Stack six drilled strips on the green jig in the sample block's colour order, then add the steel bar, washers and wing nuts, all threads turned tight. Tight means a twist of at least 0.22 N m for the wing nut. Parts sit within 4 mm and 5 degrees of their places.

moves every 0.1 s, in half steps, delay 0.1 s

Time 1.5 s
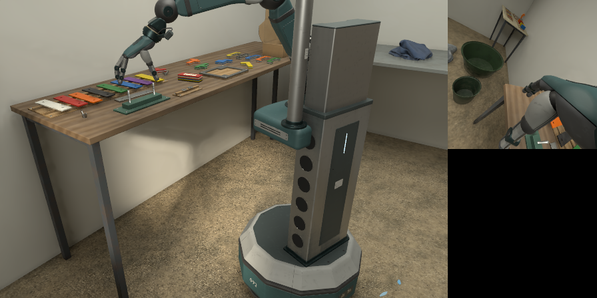C527 R430575532500600499404500474096t515488623i521606624m504606625e542513568

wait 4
Re500492500
hold
Re497484499
R500502500
Re497480499
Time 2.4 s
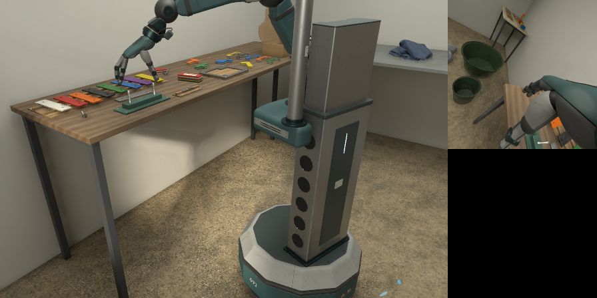C527 R430575532500600499404500474096t515488623i521606624m504606625e542511568

Re497480499
Re497476499
Re497478499
Re496476500
Re495474498
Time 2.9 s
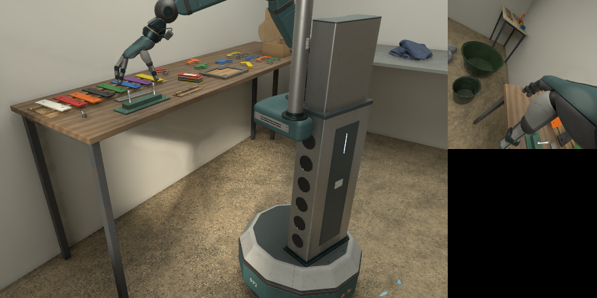C527 R430575532500600499404500474096t515488623i521606624m504606625e541505568

Re495472498
Re493470499
Re492470497
Re492470497
Re490468498
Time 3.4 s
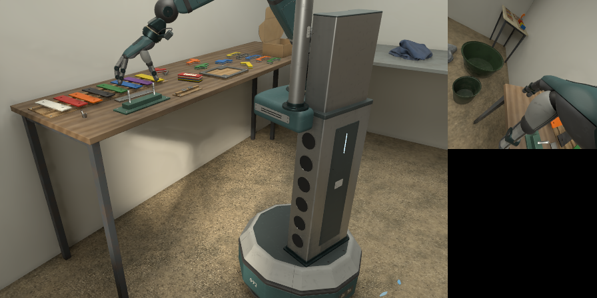C527 R430576532500600499404500474096t515488623i521606624m504606625e539498567

Re489466497
Re487466497
Re487466497
Re487466496
Re487466496
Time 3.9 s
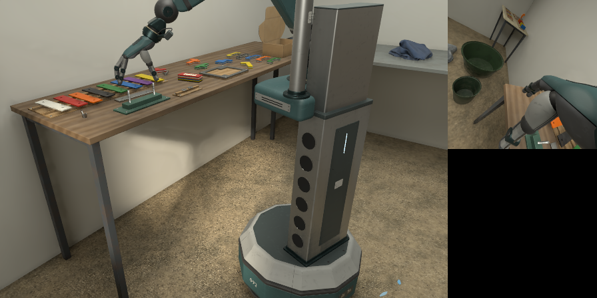C527 R430575532500600499404500474096t515488623i521606624m504606625e535489566

Re485466497
Re485466497
Re484468495
Re484470495
Re484470495
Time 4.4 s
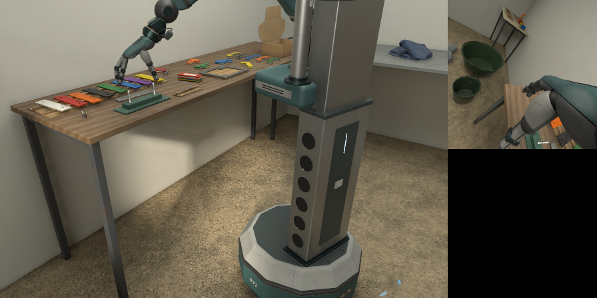C527 R430575532500600499404500474096t515488623i521606624m504606625e531480565

Re484470495
Re482472496
Re482472496
Re482472496
Re482472496
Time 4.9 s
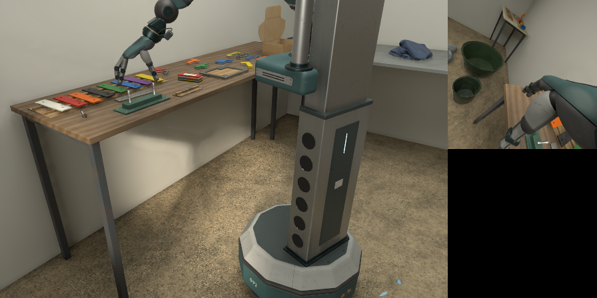C527 R430575532500600499404500474096t515488623i521606624m504606625e527472564

Re481474494
Re481474494
Re481476494
Re482476496
Re481478494
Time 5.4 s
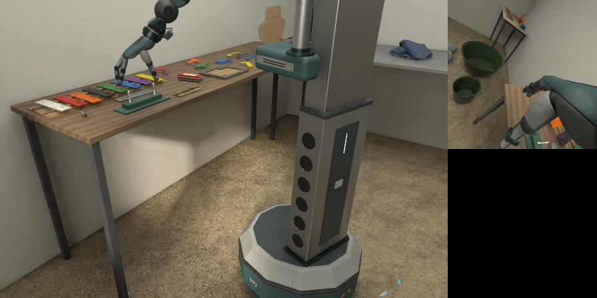C527 R430576532500600499404500474096t515488623i521606624m504606625e522466562

Re481478494
Re481478494
Re481478494
Re481480494
Re482482496
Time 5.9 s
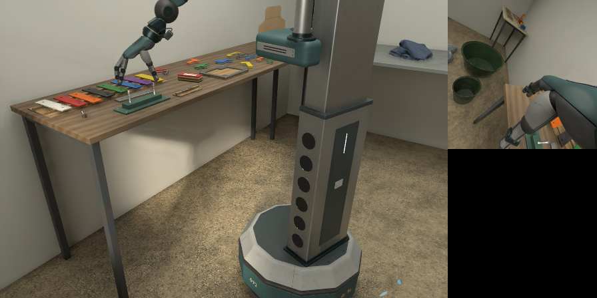C527 R430576532500600499404500474096t515488623i521606624m504606625e517460561

Re482482496
Re482482496
Re482482496
Re482484496
Re482484496
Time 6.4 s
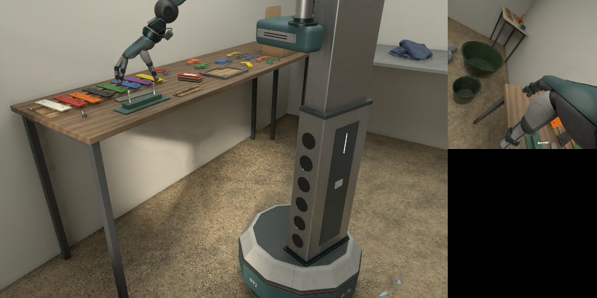C527 R430575532500600499404500474096t515488623i521606624m504606625e513457560

Re484484495
Re487488496
Re489490497
Re492490497
Re492490497
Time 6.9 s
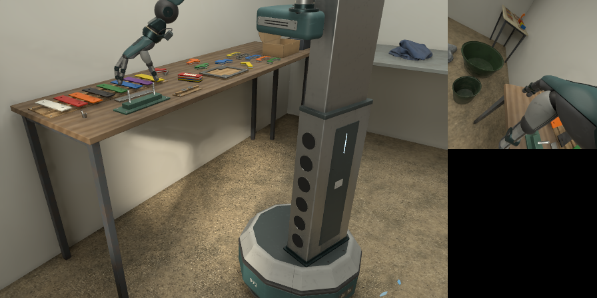C527 R430575532500600499404500474096t515488623i521606624m504606625e508453558

Re493492499
Re495492498
R501498502
Re496494500
hold
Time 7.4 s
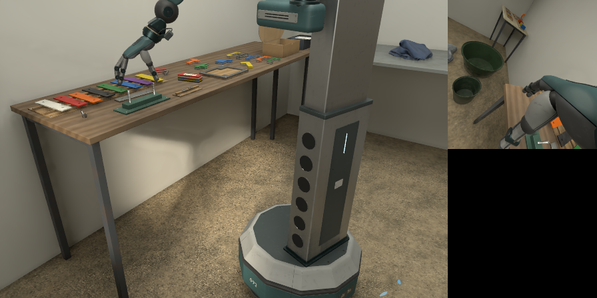C527 R431576532500600499404500474096t515488623i521606624m504606625e507451558

Re496496497
hold
hold
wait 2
B500500501
B500500505
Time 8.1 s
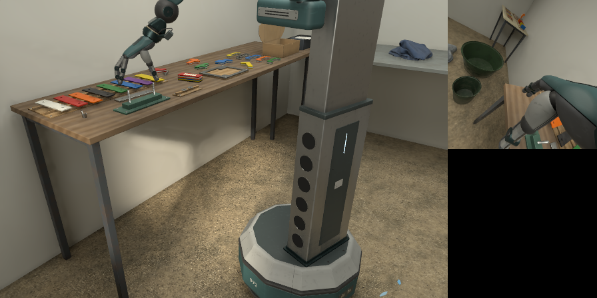C527 R430575532500600499404500474096t515488623i521606624m504606625e506451558

B500500514
B500500525
R501498497 B500500535
B500500543
R501498497 B500500551
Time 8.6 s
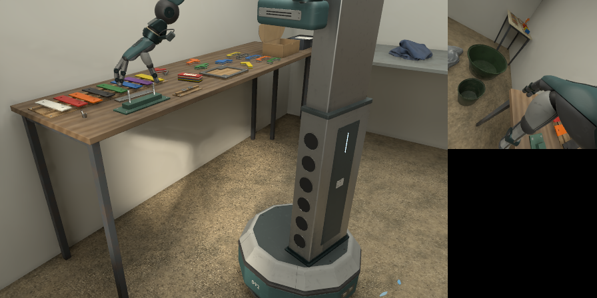C527 R434575520500600499406500466096t515488623i521606624m504606625e508451550

B500500559
B500500565
R502500499 B500500571
B500500576
R502500500 B500500580
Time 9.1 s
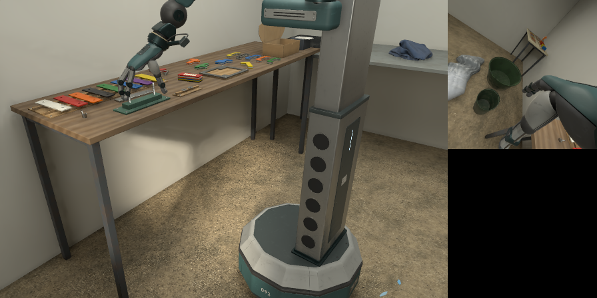C527 R449575485501600499416500445096t515488623i521606624m504606625e514451531

B500500582
B500500584
B500500584
B500500583
B500500581
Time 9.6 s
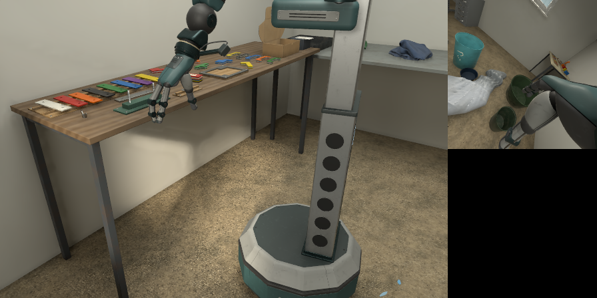C527 R480575447501600500437500423096t515488623i521606624m504606625e528451510

B500500578
B500500574
B500500569
B500500562
B500500555
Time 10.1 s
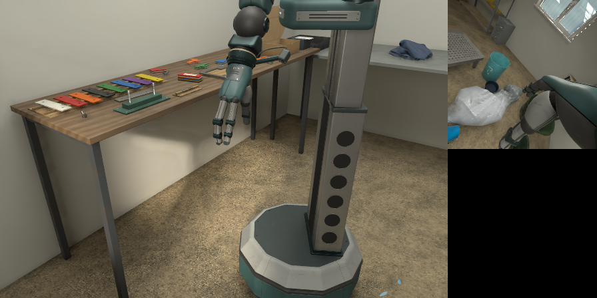C527 R516575422501600500460500408096t515488623i521606624m504606625e545451497

B500500546
R499498502 B500500538
R497498501 B500500529
B500500520
B500500509
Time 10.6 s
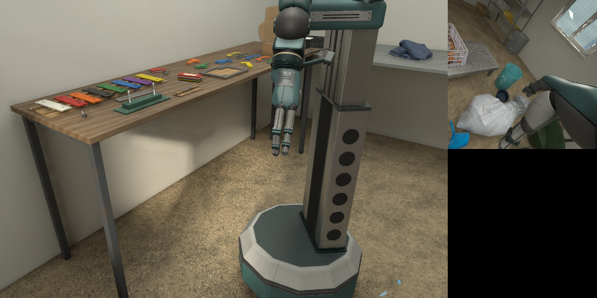C527 R537575413501600500474500404096t515488623i521606624m504606625e554451492

R499500502 B504500504
B512500507
B524500514
B536501521
B547501527
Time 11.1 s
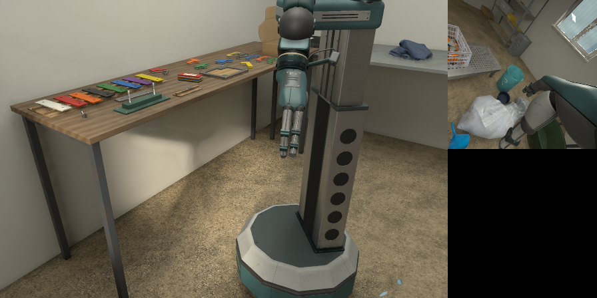C527 R536575411501600500477500403096t515488623i521606624m504606625e548451489

R498502499 B555502532
B561502536
R501500498 B565502539
B568502539
R500500500 B569503540
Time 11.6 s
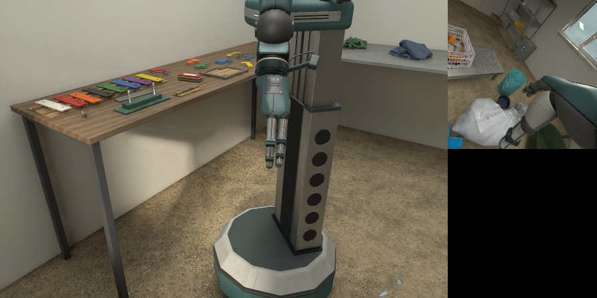C527 R527575402501600500488500401096t515488623i521606624m504606625e532451482

B567503540
B562502536
B556502531
B548501528
B539501523
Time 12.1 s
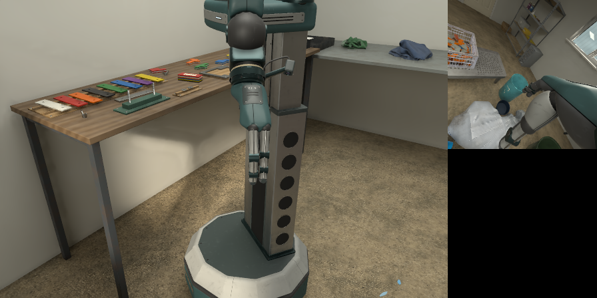C527 R517575388501600500503500400096t515488623i521606624m504606625e508451467

B528501516
R501498502 B517501510
hold
hold
hold
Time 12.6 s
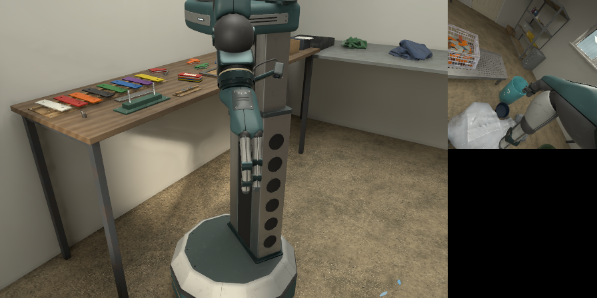C527 R514575384501600500507500400096t515488623i521606624m504606625e503451463

hold
hold
hold
hold
hold
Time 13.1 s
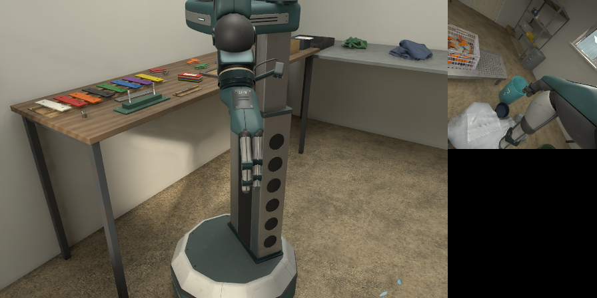C527 R514575384501600500507500400096t515488623i521606624m504606625e504451463

E490501
E469505
E439509
E407513
E378517
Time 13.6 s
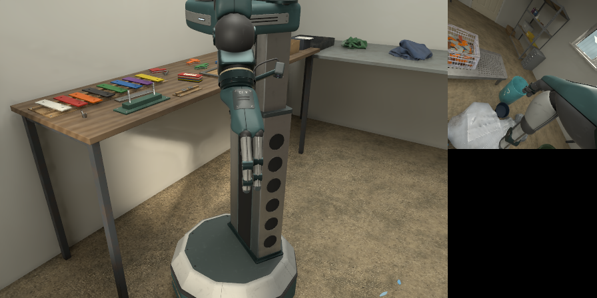C527 R514575384501600500507500400096t515488623i521606624m504606625e504451463

E356521
E341523
E334524
E336523
E347522
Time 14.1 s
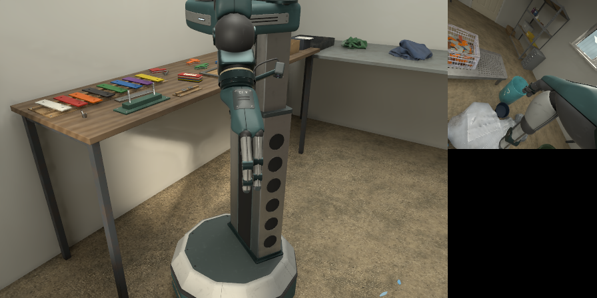C527 R514575384501600500507500400096t515488623i521606624m504606625e504451463

E366519
E392516
E424511
E456506
hold
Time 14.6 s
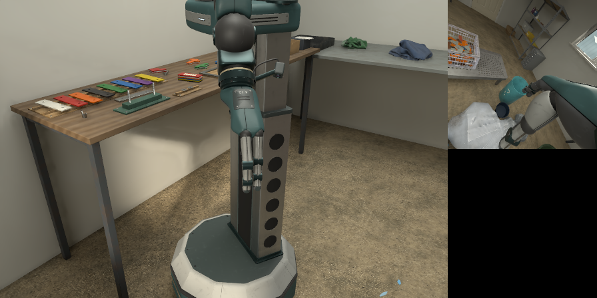C527 R514575384501600500507500400096t515488623i521606624m504606625e504451463

hold
hold
hold
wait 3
Ri499500500m500490500
Ri497500500m500466493
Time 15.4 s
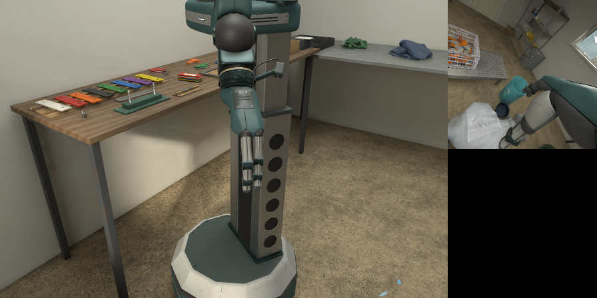C527 R514575384501600500507500400096t515488623i521606624m504605625e504451463

Ri495500500m501445471
Ri495500500m502449457
Rm502470460
hold
hold
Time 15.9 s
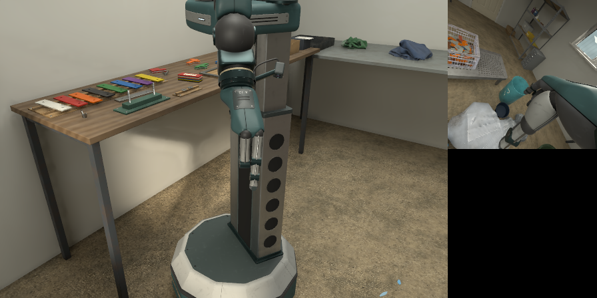C527 R514575384501600500507500400072t515488623i515605624m506544580e504451463

Rm500500494
hold
R491500502t500508502i500486502
R468502503498504501500t500512502i500483502
R437502505497506503500t500512501i500484501
